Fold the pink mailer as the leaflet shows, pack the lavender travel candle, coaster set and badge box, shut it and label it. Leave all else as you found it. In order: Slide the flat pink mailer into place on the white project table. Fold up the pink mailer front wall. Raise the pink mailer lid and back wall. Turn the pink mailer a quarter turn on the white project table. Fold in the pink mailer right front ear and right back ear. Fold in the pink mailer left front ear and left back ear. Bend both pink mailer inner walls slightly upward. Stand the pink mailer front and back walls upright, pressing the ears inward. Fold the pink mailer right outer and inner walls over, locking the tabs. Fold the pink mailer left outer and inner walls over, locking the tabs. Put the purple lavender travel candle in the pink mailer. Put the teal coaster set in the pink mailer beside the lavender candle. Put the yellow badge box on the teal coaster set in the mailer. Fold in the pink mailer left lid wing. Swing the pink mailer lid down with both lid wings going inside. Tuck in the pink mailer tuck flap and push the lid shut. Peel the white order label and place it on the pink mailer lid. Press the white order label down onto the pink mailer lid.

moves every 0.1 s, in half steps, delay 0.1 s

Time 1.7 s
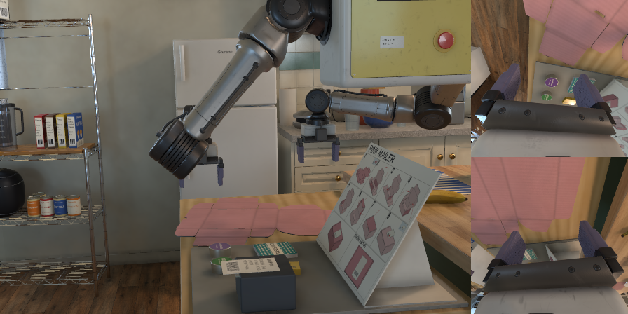C510 R560582677500600500599500511094e638541656 L473588635500600500599500511094e467550554

hold
B500504502
B500514507
B501528513
B501542518
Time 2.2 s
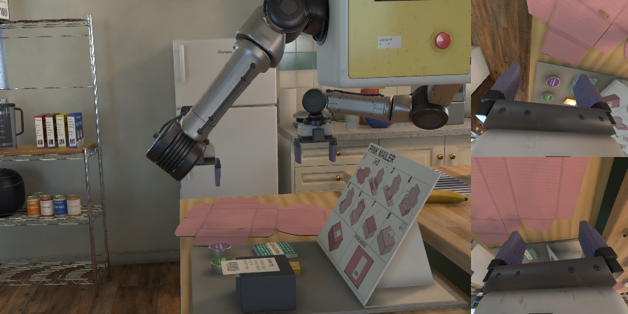C510 R555582677500600500599500512094e636541656 L469588633500600500599500512094e465550553

B501552523
B503558526
B505560528
B506559527
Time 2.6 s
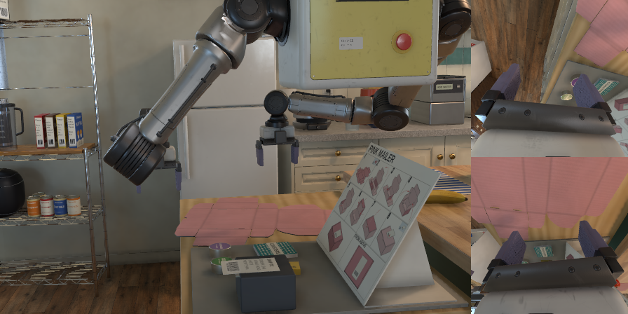C510 R524582672500600500598500520094e609541658 L441588623500600500598500519094e445550543

B506554525
B506546521
B505535516
B503521510
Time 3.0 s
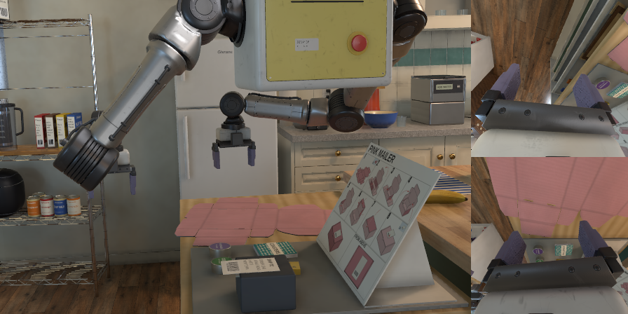C510 R493582667500600500596500527094e578541659 L415588612500600500596500526094e424550532

B501508504
hold
hold
hold
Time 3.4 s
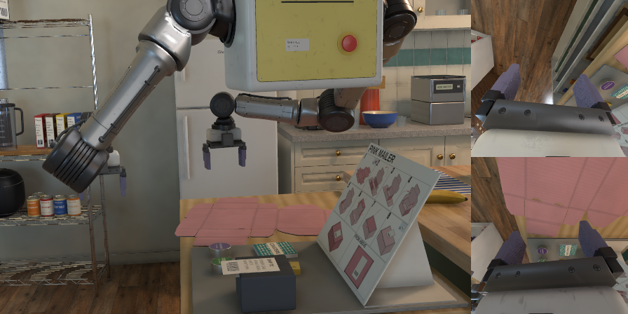C510 R490582666500600500596500528094e570541658 L411588610500600500596500527094e419550529

hold
hold
hold
R518514476500472500460 L537508518500510500460
